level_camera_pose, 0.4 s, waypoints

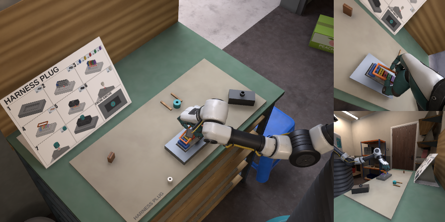R 99 1168 774, 12 99 -2, -70 10 71, 21, tips 17 22 107, 17 70 108, 6 45 63, -10 42 56, -22 42 51. Base. Camera 1247, 1 80 60, 100 -1 0
R525792443512599498430510571021t500500500i500500500m500500500r500500500l500500500 B500500500

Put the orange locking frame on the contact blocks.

R524792443512599498430509571005t500507498i501492497r500499501l501499501
